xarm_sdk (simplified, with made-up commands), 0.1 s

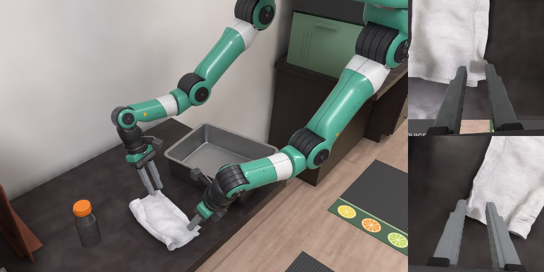R 430 -188 781, -10 37 -92, 97 26 0, 26. L 431 -3 775, 8 -45 -89, -99 -13 -2, 24. Base. Camera 871 499 1524, -57 -60 -56, -73 68 0
right.set_servo_cartesian([430.2, -187.7, 780.8, 179.8, -22.3, 105.1])
right.set_gripper_position(275)
left.set_servo_cartesian([430.6, -3.4, 774.6, -178.7, -27.0, -83.2])
left.set_gripper_position(258)
base.move(0.0, 0.0, 0.0)

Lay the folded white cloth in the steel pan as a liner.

right.set_servo_cartesian([430.0, -189.2, 763.6, 180.1, -21.9, 105.9])
right.set_gripper_position(259)
left.set_servo_cartesian([430.5, -1.1, 760.7, -176.7, -27.2, -83.5])
left.set_gripper_position(242)
base.move(-0.1, 0.0, 0.0)
